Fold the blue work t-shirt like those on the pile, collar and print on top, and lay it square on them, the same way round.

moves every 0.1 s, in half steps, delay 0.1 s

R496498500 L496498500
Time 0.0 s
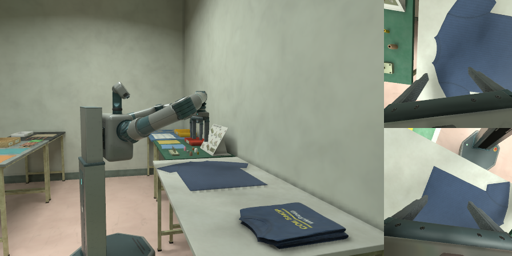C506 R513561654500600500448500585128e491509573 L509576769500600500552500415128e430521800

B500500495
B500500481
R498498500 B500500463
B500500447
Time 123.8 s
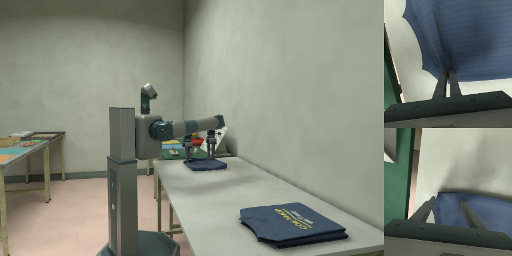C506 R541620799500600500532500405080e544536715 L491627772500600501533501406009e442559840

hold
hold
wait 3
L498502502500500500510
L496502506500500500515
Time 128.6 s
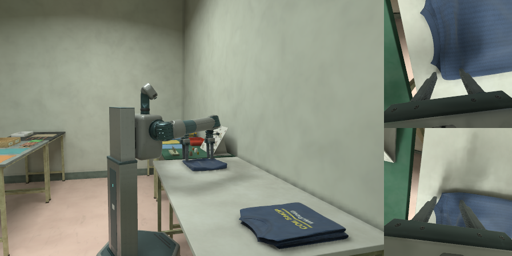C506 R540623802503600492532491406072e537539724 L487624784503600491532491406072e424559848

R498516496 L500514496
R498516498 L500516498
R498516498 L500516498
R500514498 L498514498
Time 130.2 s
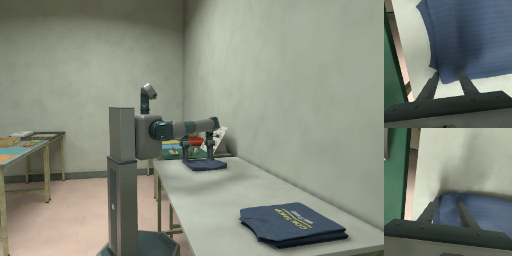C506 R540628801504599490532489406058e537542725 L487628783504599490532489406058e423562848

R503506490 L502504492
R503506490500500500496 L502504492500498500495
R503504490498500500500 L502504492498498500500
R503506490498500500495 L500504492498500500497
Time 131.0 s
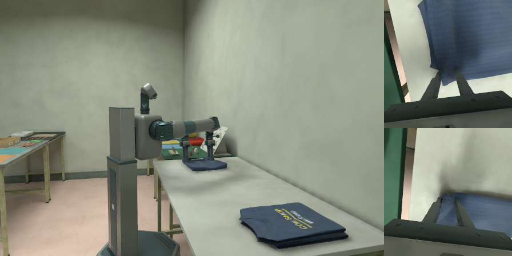C506 R540628800505599488532487406043e537542725 L488628781505599487532486406043e423563848

R503506490498500500500 L502504492498500500500
R503506490498500500495 L500504492498500500496
R503506490496500500500 L503504490496500500500
R502506492496500500496 L502506492496500500495
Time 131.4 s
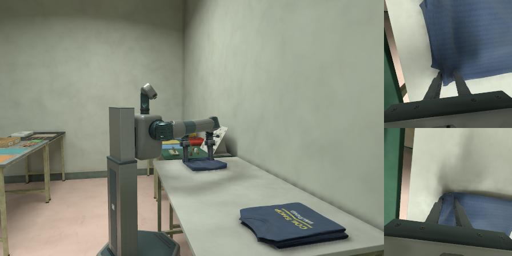C506 R541628799505599486532485406035e536542725 L488628780505599485532484407035e423564848

R503506490496500500500 L502504492496500500500
R502506492496500498500 L500504492496500500500
R502506492
hold
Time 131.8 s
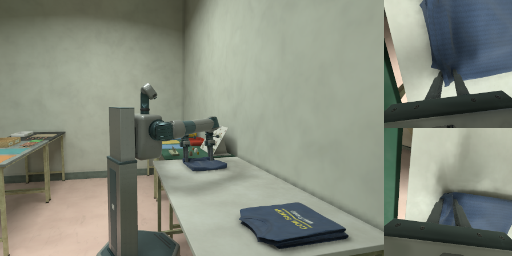C506 R541628798506598483532482407031e536542726 L488628780506598483532482407031e422564848

hold
L500504496
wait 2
R502506492498500500496 L500504496498500500496
R503504490496500500500 L502504494496500498500
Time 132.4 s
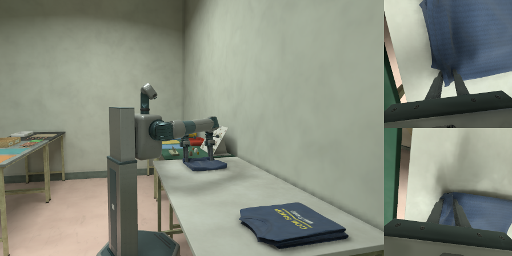C506 R541628798507598483532481407028e535542726 L488628779506598482532481407028e422564848

R503506490494500500495 L502506492494500498495
R503506490492500498500 L502504492494500498500
R502506492492500498495 L500504492494500498495
R503506490 L500504492494500500500
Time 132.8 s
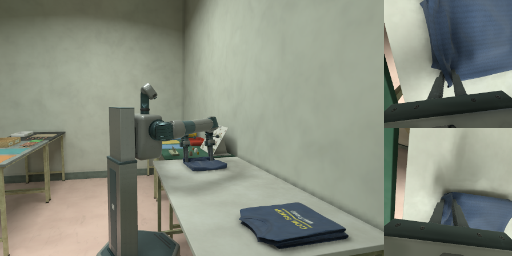C506 R542628797508597479532477408021e534542728 L489628778508597479531477408020e421565849

R503506490496500500495 L500504492496500500495
R503504490 L502504492
R503506490500500500495 L502504492500500500495
L500504492
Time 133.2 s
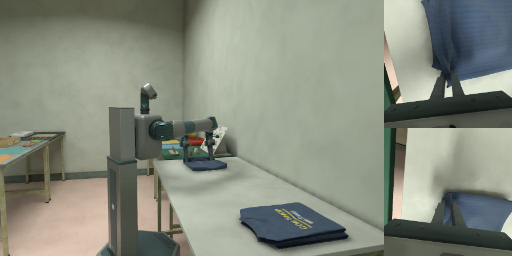C506 R542627796508597477532476408016e533542728 L489628778508597477531475408015e420566849

R500506492500500500495 L500504492500500500496
hold
R500506494 L500504496500500502496
hold
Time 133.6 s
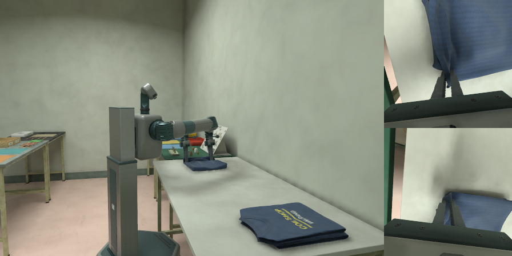C506 R542627796509597477531475408014e533542728 L489628777508597477531475408013e420566849

R500506494500500500496 L498504496500500502505
R500506494502500500505
R500506496502500500505 L498506496500500500505
hold
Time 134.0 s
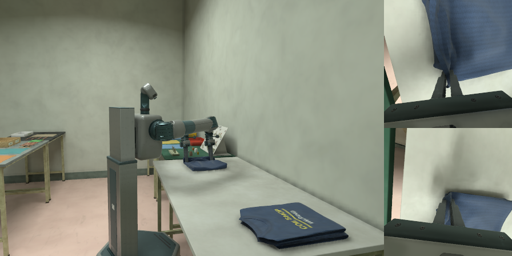C506 R542627796509597477531476408012e534542728 L489627777508597477531475408012e420566849

R500508496500500502505
hold
hold
hold
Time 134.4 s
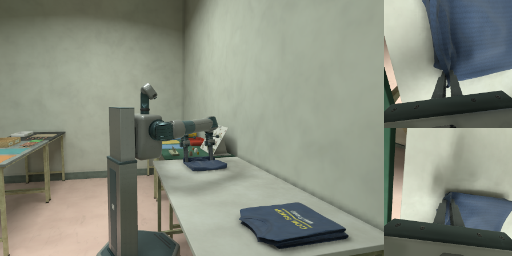C506 R542627796508597477532476408012e534542728 L489628777509597476531475408012e420566849

R500498492502502502500 L500496494504500502500
R503488488504502502500 L501486490506500502500e522482495
R503476484508500502500 L503474486508500504500
R505466480510500503505 L503464482510500505505
R503458478510500505505 L505456480510500505500
